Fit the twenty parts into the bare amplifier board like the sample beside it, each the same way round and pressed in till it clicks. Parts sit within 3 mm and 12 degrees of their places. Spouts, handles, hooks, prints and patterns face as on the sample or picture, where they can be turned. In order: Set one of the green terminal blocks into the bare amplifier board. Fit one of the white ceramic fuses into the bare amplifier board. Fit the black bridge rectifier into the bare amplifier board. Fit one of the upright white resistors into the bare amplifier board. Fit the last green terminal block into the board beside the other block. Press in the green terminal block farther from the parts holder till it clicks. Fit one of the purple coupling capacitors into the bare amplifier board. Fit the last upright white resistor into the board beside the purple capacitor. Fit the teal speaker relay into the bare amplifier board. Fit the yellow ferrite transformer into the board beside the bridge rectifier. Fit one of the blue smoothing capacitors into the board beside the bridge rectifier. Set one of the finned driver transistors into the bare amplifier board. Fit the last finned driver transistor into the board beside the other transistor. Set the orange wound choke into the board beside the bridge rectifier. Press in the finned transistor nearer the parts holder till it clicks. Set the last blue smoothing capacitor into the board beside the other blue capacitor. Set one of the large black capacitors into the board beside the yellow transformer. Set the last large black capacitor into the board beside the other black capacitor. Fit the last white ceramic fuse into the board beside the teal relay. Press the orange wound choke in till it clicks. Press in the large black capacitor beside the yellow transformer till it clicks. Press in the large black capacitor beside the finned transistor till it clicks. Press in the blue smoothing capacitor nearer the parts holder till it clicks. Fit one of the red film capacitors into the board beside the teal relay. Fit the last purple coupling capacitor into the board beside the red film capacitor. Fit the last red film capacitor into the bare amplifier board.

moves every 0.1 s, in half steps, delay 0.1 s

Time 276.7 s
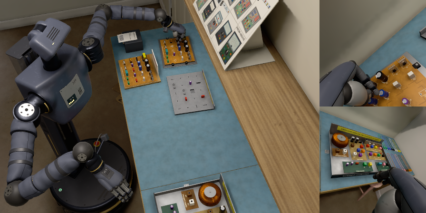C550 R442816414500600500587500451096t515488623i521606624m504606625r487607622l472604602e351802402 L507853669500600500401500487000t508449621i519459622m506456570r490459563l479460557e404793664

Lt506511504i499486506m500501499
Lt506510505m500501502r500500502l500500502
Lt506507503i500490503m500501504r500500504l500500503
Lm500500504
Lt505502501i500496502m500500501r500500501l501500501
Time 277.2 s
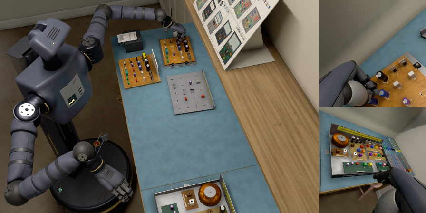C550 R442816414500600500587500451096t515488623i521606624m504606625r487607622l472604602e352802402 L507853669500600500401500487000t508452622i519457622m506456570r490459562l478460557e404793664

L500498494500502500500t505504501i501494503
L500494482500508500500t504512502i501487504m500500501r500500501l500500501
L503494460500518500500t503521503i500479504m500500502
L504496437500528500500t502523502i500479502m500500503r500500502e506506500
L505498415500536500500t503516501i498482500l500500501e508506499
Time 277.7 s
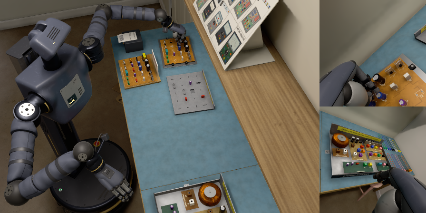C550 R442816414500600500587500451096t515488623i521606624m504606625r487607622l472604602e352802402 L507852665500600500400500494000t510460623i520448626m506456573r490459565l478461559e404793664

L508498396500544500500e520504499
L508498387500548500500i497496500e527506497
L508500387498550499500t502500501
L508500387498550499500
L508500387499550502500
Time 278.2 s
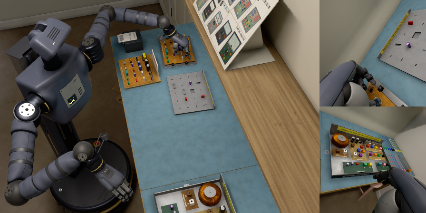C550 R442816414500600500587500451096t515488623i521606624m504606625r487607622l472604602e352802402 L509852637500600500406500535017t513476624i517431626m506456574r490459566l478461559e410794663

L508500387499548502500
L508500387498548499500t501500500i499500500
L508500387498550499500
L509500389498550499500
L509504389499548502500
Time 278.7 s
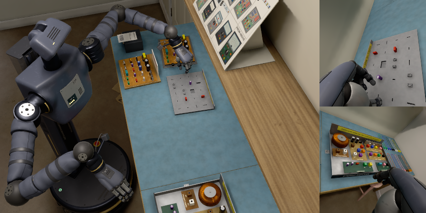C550 R442816414500600500587500451096t515488623i521606624m504606625r487607622l472604602e352802402 L512852605500600500433500574016t515475625i516431626m506456574r490459566l478461559e427792659

L508510387499548502500i499501499
L507520395498546499500
L506534407498540499500
L505536430498530499500
L503526454498520499500
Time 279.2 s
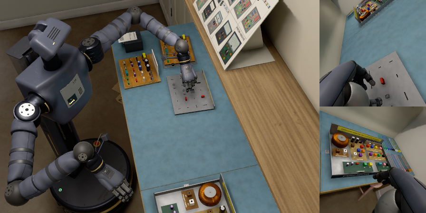C550 R442816414500600500587500451096t515488623i521606624m504606625r487607622l472604602e352802402 L514856575500600499472501596016t515475625i515432625m506456574r490459566l478461559e450788647

L501516477500510500500
L499506492500504500500
hold
hold
hold
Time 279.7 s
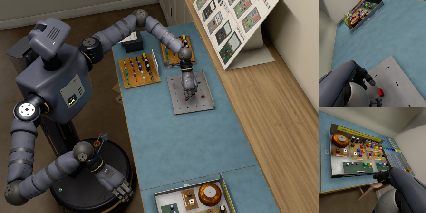C550 R442816414500600500587500451096t515488623i521606624m504606625r487607622l472604602e352802402 L514861569500600499482501598016t515475625i515432625m506456574r490459566l478461559e456789642

L500506500
L498514499500498500500
L496518499
L497518500
L500512500
L500508500t500495500i500503500
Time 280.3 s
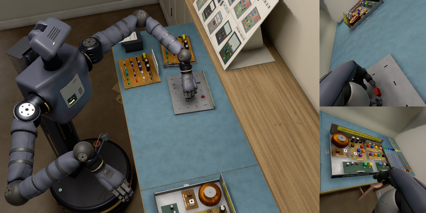C550 R442816414500600500587500451096t515488623i521606624m504606625r487607622l472604602e352802402 L514864569500600499481501598016t515475625i515432625m506456574r490459566l478461559e456789642

Lt500494500i500504500
Lt500494500i500504500
Lt500495500i500504500
Lt500495500i500504500
Lt500495500i500504500
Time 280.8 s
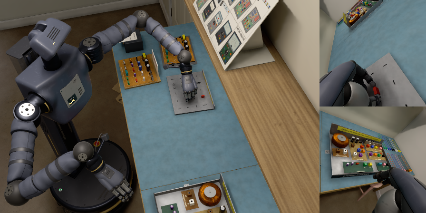C550 R442816414500600500587500451096t515488623i521606624m504606625r487607622l472604602e352802402 L514865569500600499481501598007t515469625i515436625m506456574r490459566l478461559e456789642

Lt500500499
Lt501494498i501505498m500500499
Lt501488496i502511496m500500497r500500497l501500498
Lt502483495i503514495
L500498500m500500497l501500497
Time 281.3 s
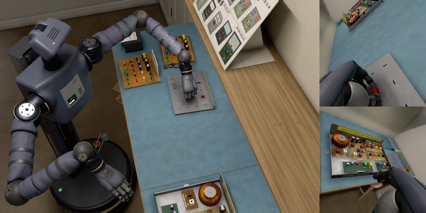C550 R442816414500600500587500451096t515488623i521606624m504606625r487607622l472604602e352802402 L514865569500600499481501598004t515467624i516439625m506456573r490459565l478461559e456789642

L500492500m500500497r500500497
L500484500i501514495m500500497l501500498
L500478500m500500497r500500497l500500498
L499472502500496500500
L497458513500488500500m500500497r500500497l500500498
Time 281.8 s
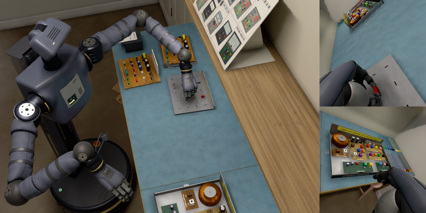C550 R442816414500600500587500451096t515488623i521606624m504606625r487607622l472604602e352802402 L514862569500600499481501598003t515466624i516439625m506456569r490459561l479460555e455789642

L495448527500478500500
L493458542500462500500m500500497r499499497l500499498
L490478555500450500500
L489492565500444500500m500500497l500499498e429514542
L489496567500440500500e429518536
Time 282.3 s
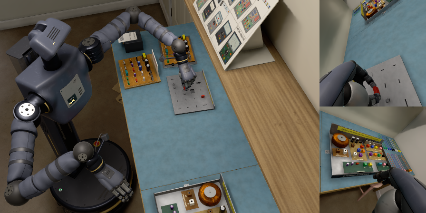C550 R442816414500600500587500451096t515488623i521606624m504606625r487607622l472604602e352802402 L512852578500600499454501589003t515466624i515439625m506456565r490459557l478460553e444789651

L489498567499438502500m500499498r500499499l500499499e433520532
L488500566500438500500
L486502568502438501500
L488500569502436501500
L491500569500436500500e454514513
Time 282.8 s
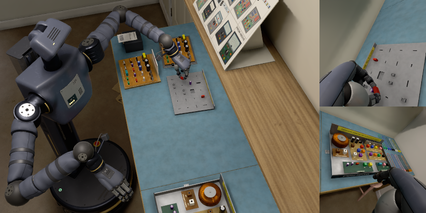C550 R442816414500600500587500451096t515488623i521606624m504606625r487607622l472604602e352802402 L509852597501600499413501548003t515466624i515439625m506455562r490458556l478458551e426793660

L491500569500438500500
L489500567500438500500
L488500569502438501500
L489500567502438501500e485508502
L489502567500438500500e489510501
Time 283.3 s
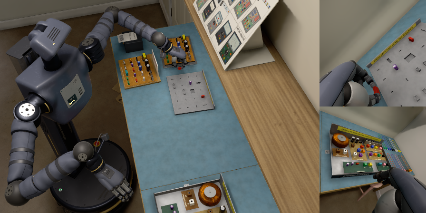C550 R442816414500600500587500451096t515488623i521606624m504606625r487607622l472604602e352802402 L506852616501600500400501490003t515466624i515439625m506455562r490458556l478458551e416796662

L489500567500438500500e494504500
L488500569502438501500e501504498
L489500567502438501500e507504498
L489500567502438501500
L491500569502438501500
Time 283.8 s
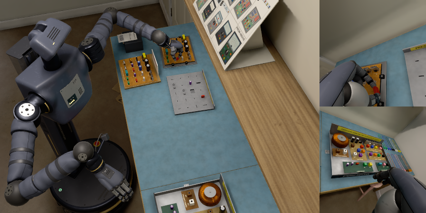C550 R442816414500600500587500451096t515488623i521606624m504606625r487607622l472604602e352802402 L503852635501600500424501436003t515466624i515439625m506455562r490458556l478458551e414797662

L489500567500438500500
L489500567500438500500
L489500567502438501500e520502496
L489500567502440501500e521506494
L490502563502444501500
